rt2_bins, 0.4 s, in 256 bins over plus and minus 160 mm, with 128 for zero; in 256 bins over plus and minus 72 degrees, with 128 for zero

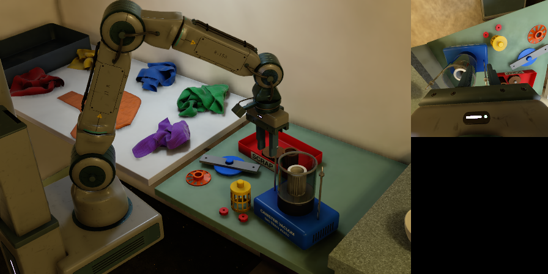R 424 -280 1020, 1 -1 -100, 7 100 -1, 33. Base. Camera -426 -1059 1792, 54 65 -54, 75 -66 -5

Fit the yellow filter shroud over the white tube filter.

0 117 176 79 128 128 128 178 128 128 128
